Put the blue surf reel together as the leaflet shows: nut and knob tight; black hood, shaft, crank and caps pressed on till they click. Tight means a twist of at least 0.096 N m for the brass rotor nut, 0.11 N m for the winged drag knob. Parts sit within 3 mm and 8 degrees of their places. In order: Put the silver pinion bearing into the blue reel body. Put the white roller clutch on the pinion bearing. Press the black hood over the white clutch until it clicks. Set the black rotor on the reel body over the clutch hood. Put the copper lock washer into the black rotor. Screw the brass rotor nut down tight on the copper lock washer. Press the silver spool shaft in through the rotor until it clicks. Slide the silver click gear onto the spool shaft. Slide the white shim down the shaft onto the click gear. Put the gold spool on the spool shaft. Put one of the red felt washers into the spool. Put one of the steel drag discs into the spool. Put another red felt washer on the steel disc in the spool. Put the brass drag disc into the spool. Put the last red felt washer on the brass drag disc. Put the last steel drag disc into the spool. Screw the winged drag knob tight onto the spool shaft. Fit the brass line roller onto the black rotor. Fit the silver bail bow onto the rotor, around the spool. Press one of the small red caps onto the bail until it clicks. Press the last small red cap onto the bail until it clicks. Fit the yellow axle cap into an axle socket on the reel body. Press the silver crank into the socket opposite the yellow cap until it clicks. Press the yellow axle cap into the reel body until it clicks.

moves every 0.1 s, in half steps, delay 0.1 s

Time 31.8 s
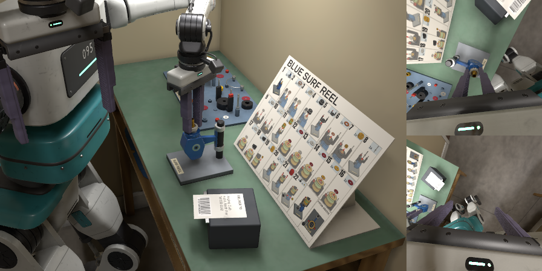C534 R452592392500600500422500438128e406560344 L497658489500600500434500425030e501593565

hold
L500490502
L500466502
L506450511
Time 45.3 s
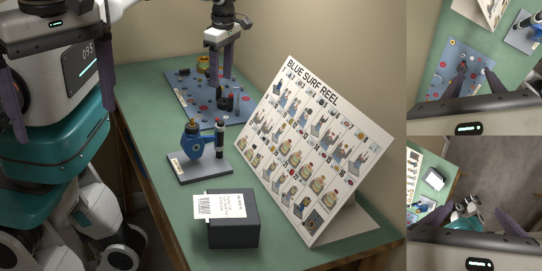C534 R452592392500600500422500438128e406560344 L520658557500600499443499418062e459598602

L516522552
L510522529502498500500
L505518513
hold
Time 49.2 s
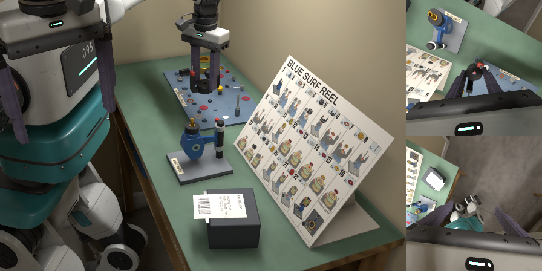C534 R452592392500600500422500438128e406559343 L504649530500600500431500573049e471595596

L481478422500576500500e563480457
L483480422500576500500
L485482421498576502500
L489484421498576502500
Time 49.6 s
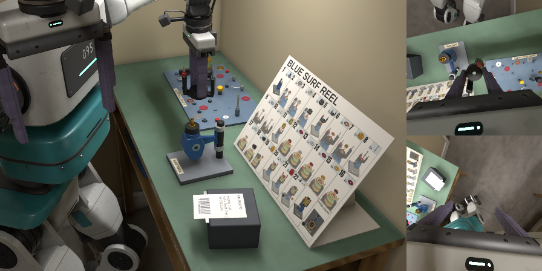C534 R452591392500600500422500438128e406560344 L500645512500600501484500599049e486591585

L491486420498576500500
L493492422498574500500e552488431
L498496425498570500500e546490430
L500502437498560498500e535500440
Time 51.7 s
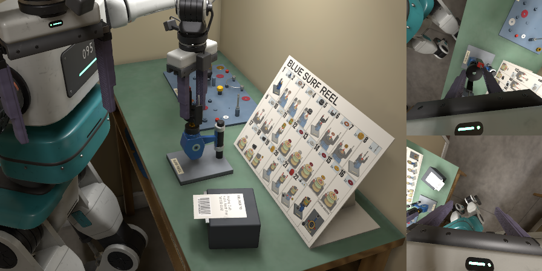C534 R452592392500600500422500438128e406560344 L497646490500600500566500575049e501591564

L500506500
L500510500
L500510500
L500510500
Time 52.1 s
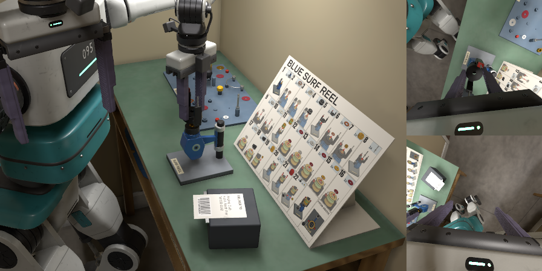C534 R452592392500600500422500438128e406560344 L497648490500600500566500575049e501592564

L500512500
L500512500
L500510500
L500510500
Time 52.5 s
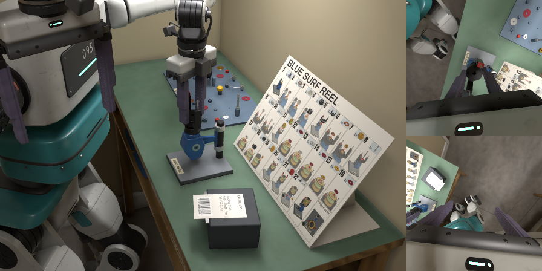C534 R452592392500600500422500438128e406560344 L497650490500600500566500575049e501593564

L500510500
L500510500
L500510500
L500512500
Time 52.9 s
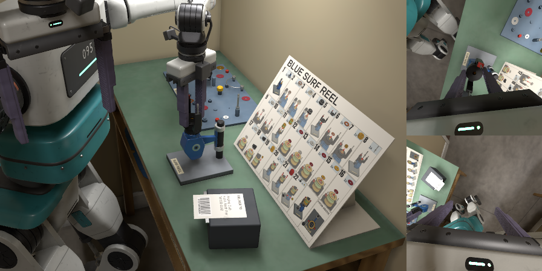C534 R452592392500600500422500438128e406560344 L497653490500600500566500575049e501594564

L500512500
L500510500
L500510500
L500510500
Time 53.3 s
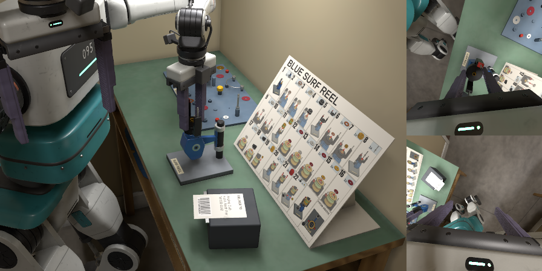C534 R452592392500600500422500438128e406560344 L497655490500600500566500575049e501596564

hold
hold
L500500500500500500510
L500500500500500500508
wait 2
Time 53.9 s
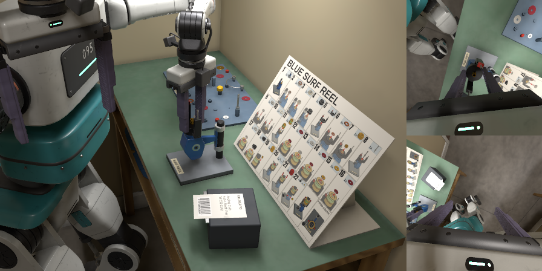C534 R452592392500600500422500438128e406560344 L497657490500600500566500575049e501596565

hold
hold
hold
L500488500
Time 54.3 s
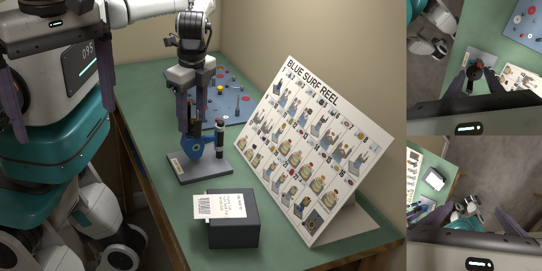C534 R452592392500600500422500438128e406560344 L497657490500600500566500575057e501596565

L500470500
L500450498
L500432500
L500432510500488500500e493460505
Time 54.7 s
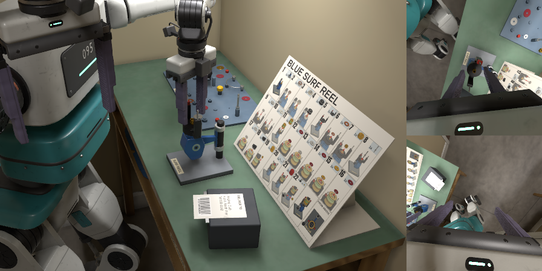C534 R452592392500600500422500438128e406560344 L497646490500600500566500575057e501592564

L499444529500468500500
L498460555500448500500
L497476580500434500500
L498490596502426502500
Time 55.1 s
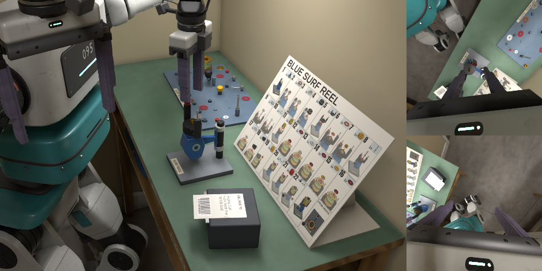C534 R452592392500600500422500438128e406560344 L497636501501600499534500594057e494587575

L497504600500424502479
L497518600500422500500
L497526600502422502500
L496534596502424502500
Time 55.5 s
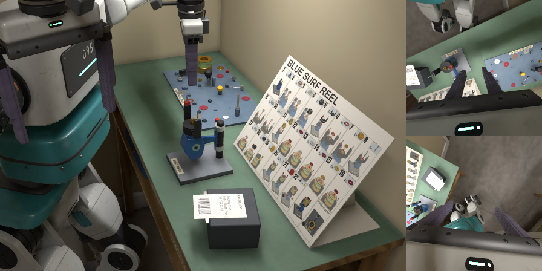C534 R451592392500600500422500438128e406560344 L496639524500600499474501597036e475592594

L496542595502424500500
L497548592502422500500
L499552588502424500500
L498556586502424500500
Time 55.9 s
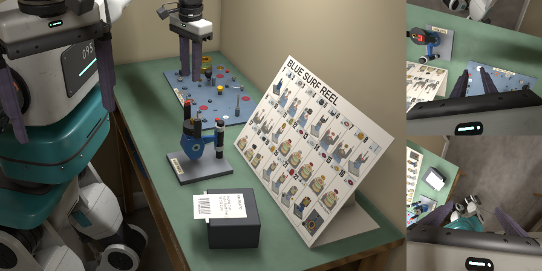C534 R451591392500600500422500438128e406560344 L496648542500600499429500570036e457596602

L498560582500424500500e416510516
L497566578500424500500e427508510
Re500500500 L498570576502422500500e438504504
L499572569502424500500e450498504
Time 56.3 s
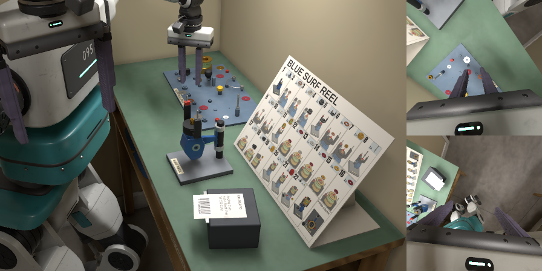C534 R451591392500600500422500438128e406560344 L495665562500600500400500510036e435598607

L498572564502428500500e464496501
L498568553502436500500e476496501
L500558541500446498500e488498500
L501546526500460498500e494500501
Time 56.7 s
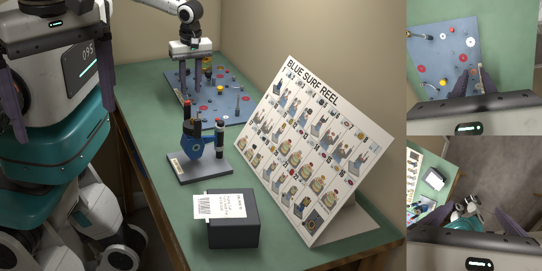C534 R452591392500600500422500438128e406560344 L495680574500600500408499460036e429598606

L501532514502472500500
L499518504502484500500
hold
L500500500
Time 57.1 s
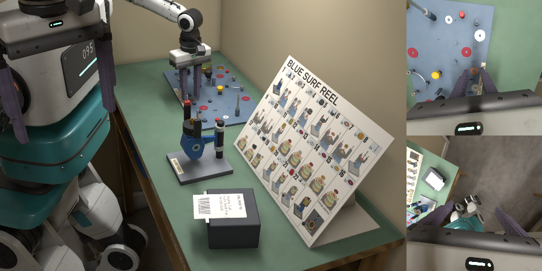C534 R452592392500600500422500438128e406560344 L495685576500600500415500448036e429597607

hold
hold
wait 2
L500510500
L500518500498500500500
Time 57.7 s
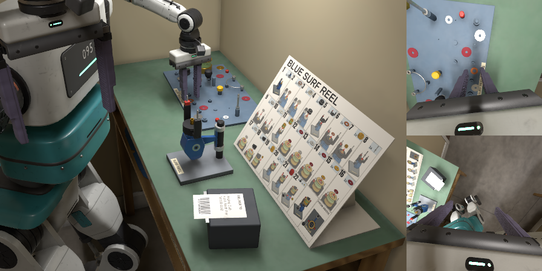C534 R452592392500600500422500438128e406560344 L495686576500600500414500448036e429597607

L500516500
L500510500
L500506500
hold
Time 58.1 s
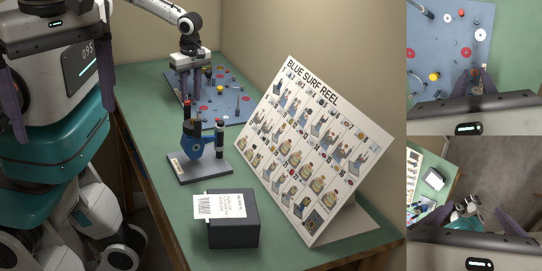C534 R451592392500600500422500438128e406560344 L495688576500600500415500448036e430597607

hold
L498506500500500500464
hold
hold
hold
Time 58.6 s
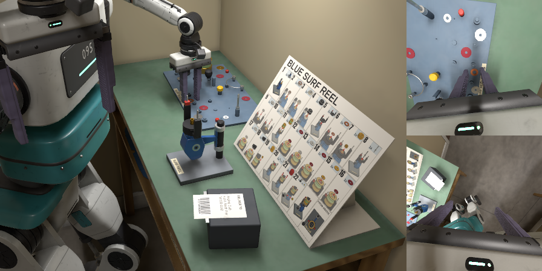C534 R451592392500600500422500438128e406560344 L495688576500600500414500448036e430597607

hold
hold
hold
hold
L506480497
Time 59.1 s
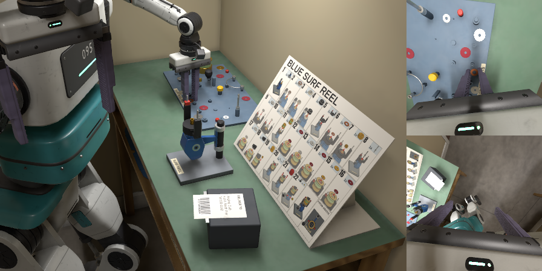C534 R451592392500600500422500438128e406560344 L495688576500600500415500448022e430597607

L509454486500496500500
L517436462500494500500
L523432441500494500500
L525434428500492502500
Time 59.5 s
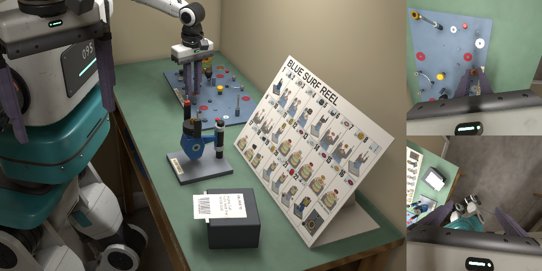C534 R451592392500600500422500438128e406560344 L498675568501600500416501445022e434598607

L523436420500490502500
L522436416500492500500
L518438413498492500500
L513440412498492500500
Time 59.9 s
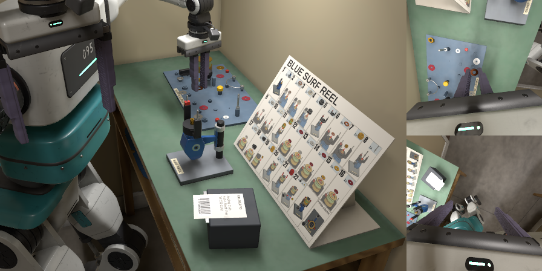C534 R452592392500600500422500438128e406560344 L503660549500600500421500439022e452598604

L509442411500492500500
L507444409500490500500e590478460
L503448408498490502500e587468455
L498448407498492502500e585470447
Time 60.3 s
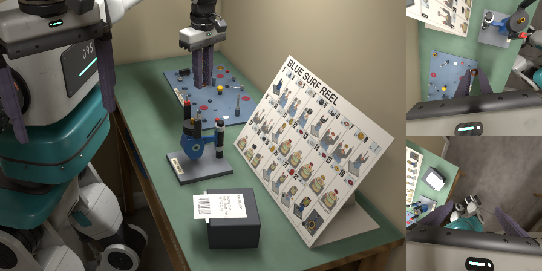C534 R452592392500600500422500438128e406560344 L504648529500600501425501434022e472593595

L494452405498492500500e582470437
L490456404498492500500e576466430
L485460403498492500500e569464426
L481472404498492500500e560466423
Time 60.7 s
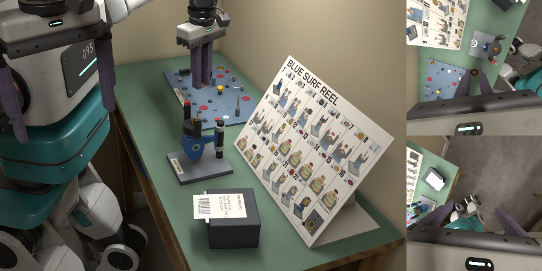C534 R452591392500600500422500438128e406559344 L502637508500600501429500429022e490585580

L477488411498492500500
L478510429498492500500
L482532449498494500500
L488548472
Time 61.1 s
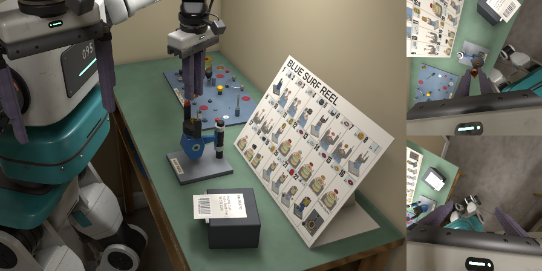C534 R451592392500600500422500438128e406560344 L498638493500600501433500426022e498582568

L496556491498498500500
L500546500
L500530500
L498514500
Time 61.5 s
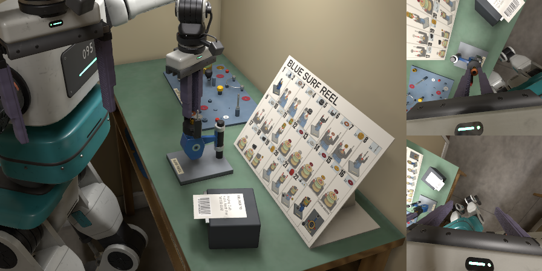C534 R452592392500600500422500438128e406560344 L497648490499600500434500425022e500586565

hold
hold
hold
L502500500
hold
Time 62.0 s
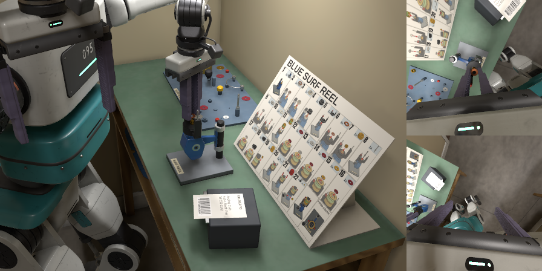C534 R452592392500600500422500438128e406560344 L497649490500600500434500425022e500587565

hold
hold
L502500498
L505502495500500498500
hold
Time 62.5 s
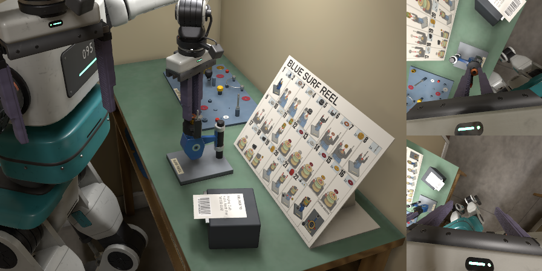C534 R452592392500600500422500438128e406560344 L497649490500600500434500425022e500587565

L502504498
L500506500
L500510500
L500512500
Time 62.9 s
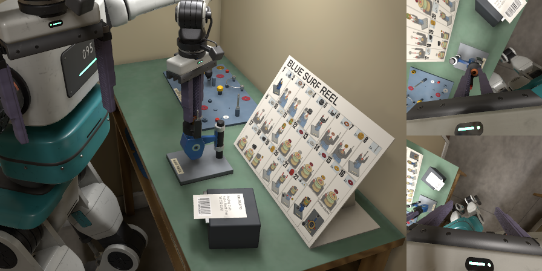C534 R452592392500600500422500438128e406560344 L497651489500600500434500425022e500588565

L500512500
L500500500
hold
hold
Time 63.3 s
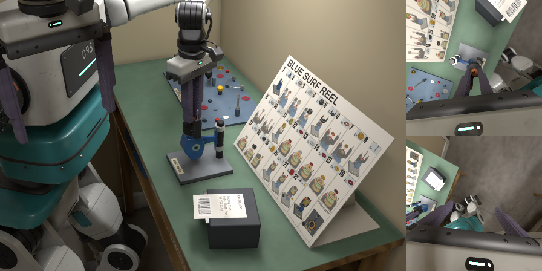C534 R452592392500600500422500438128e406560344 L498651489500600500434500425022e501588565

hold
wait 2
L500496500
L500494500
hold
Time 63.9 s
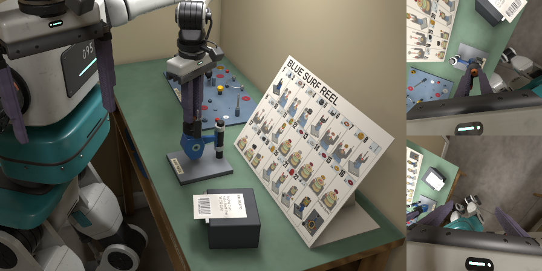C534 R452592392500600500422500438128e406560344 L497650489500600500434500425022e500588565

hold
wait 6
L498500500502500502500
L498502500
L500508500
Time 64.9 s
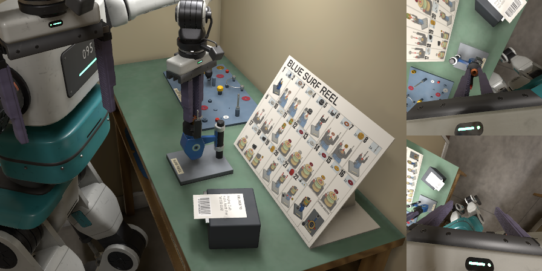C534 R452592392500600500422500438128e406560344 L497650489500600500434500425022e501588564

L500512500
L500512500
L500510500
L500510502
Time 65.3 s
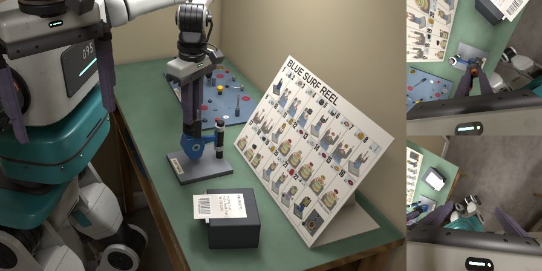C534 R452592392500600500422500438128e406560344 L497653489500600501434500425022e501589564

L500510502
L500506500
hold
hold
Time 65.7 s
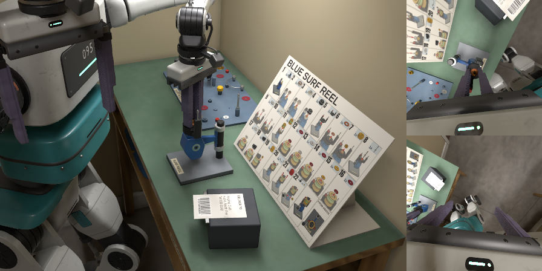C534 R452592392500600500422500438128e406560344 L497654490500600501434500425022e501590564

L500500500500502500510
L500500500500502500509
hold
hold
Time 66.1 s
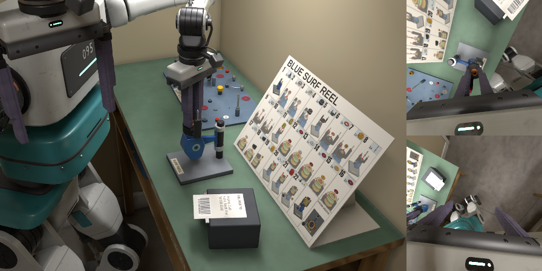C534 R452592392500600500422500438128e406560344 L497654490500600501434500425022e501590564

hold
hold
L500496500
L500478500
L500458500
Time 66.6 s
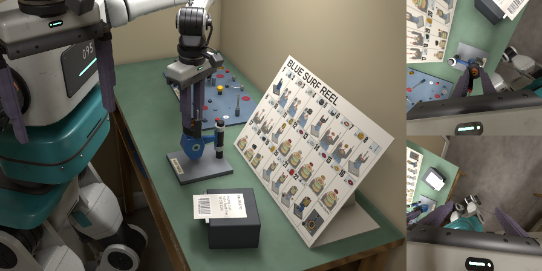C534 R452592392500600500422500438128e406560344 L497654490500600501434500425031e501590564

L500446500
L502446502500498500500
L513462516500494500500
L527484534500492500500
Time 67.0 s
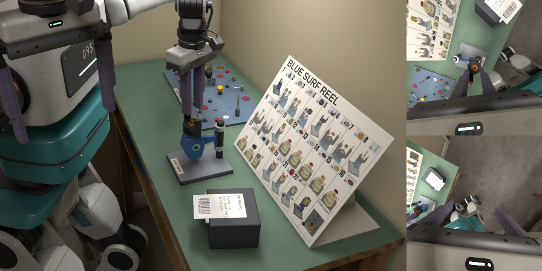C534 R451592392500600500422500438128e406560344 L498642490500600500435500424031e500584565

L540506549500490500500
L551524561500488500500
L556534569500486500500e465520552
L559540572500484500500
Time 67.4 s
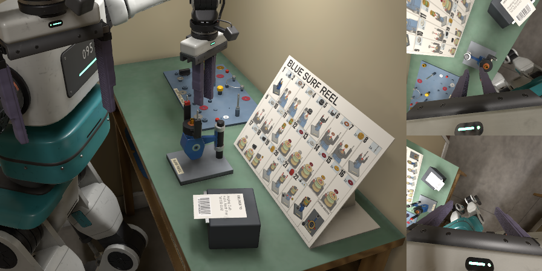C534 R452592392500600500422500438128e406560344 L508644502500600500441500419031e493588576

L561544572500484498500
L559548572502484498500
L558548570502484500500
L558548570502484500500
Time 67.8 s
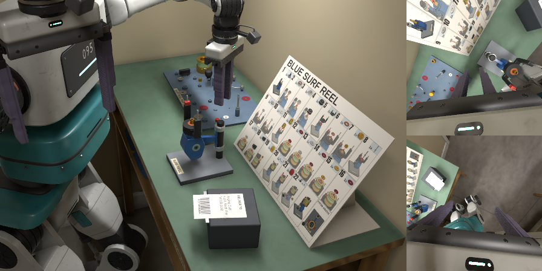C534 R452592392500600500422500438128e406560344 L519653516500600500450500413031e487593584

L558548570502484498500
L558550568500484498500
L556552569500484498500e488512512
L556552569500484498500e495508505
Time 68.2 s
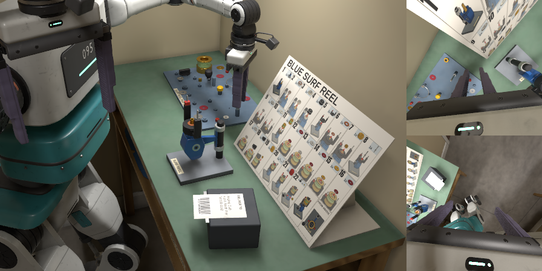C534 R452592392500600500422500438128e406560344 L534666534499600500463500407031e482598588

L555550565500486498500
L550550560502486498500
L542544549502488498500
L534536538502490498500
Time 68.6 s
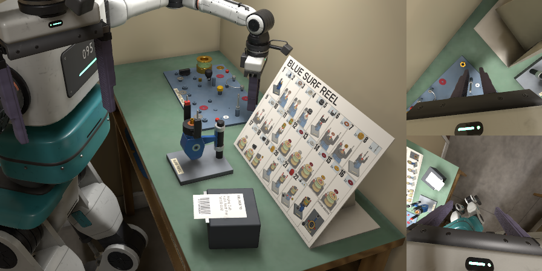C534 R452592392500600500422500438128e406560344 L544676546499600500473500404031e483600588

L523526524500494498500
L513516514500496498500
L507506507
L502502502
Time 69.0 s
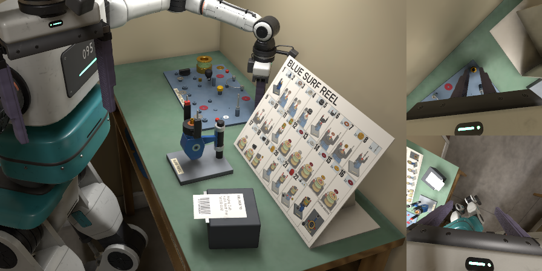C534 R452592392500600500422500438128e406560344 L550682553500600500478500402031e484602587

L500500500
hold
hold
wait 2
L500510498500500502500
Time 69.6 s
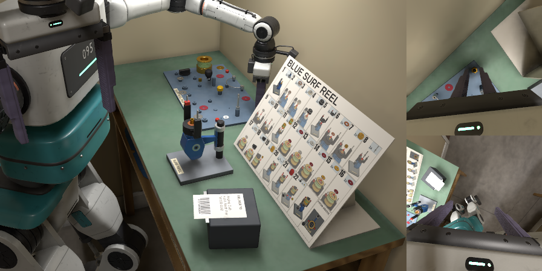C534 R452592392500600500422500438128e406560344 L550682553501600500478500402031e484602587

L502522498
L502522498
L500516498
L500508500
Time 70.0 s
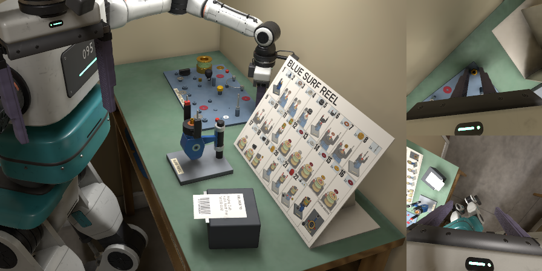C534 R452592392500600500422500438128e406560344 L550687553500600500478500402031e485604586

hold
hold
L500500500500500500469
hold
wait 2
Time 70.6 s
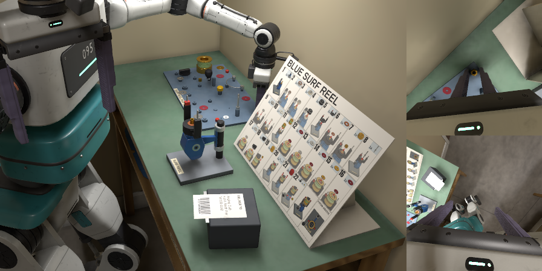C534 R452592392500600500422500438128e406560344 L550687553500600500478500402019e485604586

hold
hold
L500496498
L497478494500502500500
L493460487500504500500
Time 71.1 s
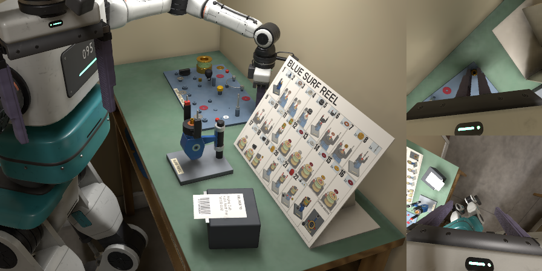C534 R452592392500600500422500438128e406560344 L550686552500600500478500402017e485603586

L484448469500508500500
L472442450500512500500e500478502
L462440438500514500500e502478500
L455444433500514502500e506484497
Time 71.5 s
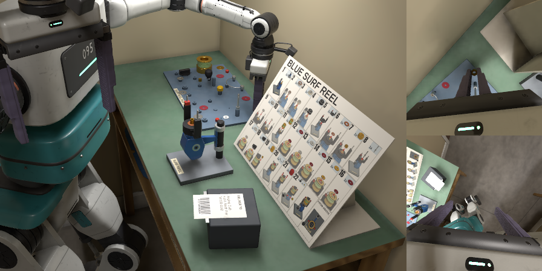C534 R452592392500600500422500438128e406560344 L546674544501600500471501404017e484599587

L452448432498514502500e507484493
L452450430498514502500e509484492
L450452430498514502500e515484485
L446454431500516502500e515482485
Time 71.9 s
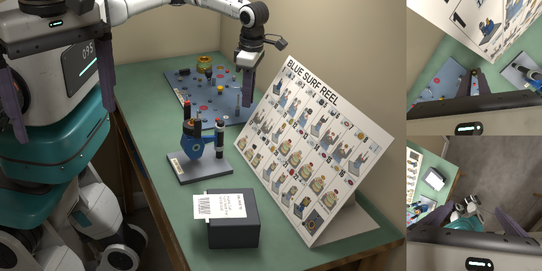C534 R452591392500600500422500438128e406559343 L535662529500600500461500408017e486595585

L444454431500516500500
L442454432498514500500
L440456434498514502500
L440458434500516502500
